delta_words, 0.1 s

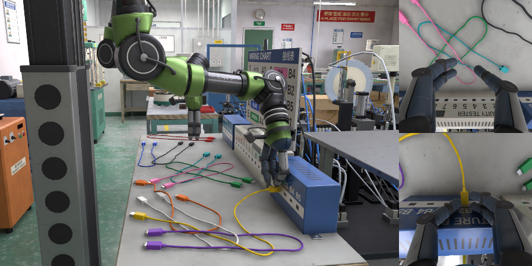R 194 305 830, -2 100 5, -24 -5 97, 15, tips 0 -16 144, 12 16 146, -12 15 146. L -19 257 1145, -1 100 0, -3 0 100, 31, tips 0 24 146, 12 -23 146, -12 -23 146. Base. Camera 383, 0 22 98, 100 0 0

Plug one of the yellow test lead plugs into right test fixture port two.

R left 12 up 24 near 4 ccw 3 tipleft 1 close 1t500502500i500500500m500500500 L right 44 down 18 near 55 tipnear 1 cw 13 open 1t500500500i500500500m500499500 B500500500
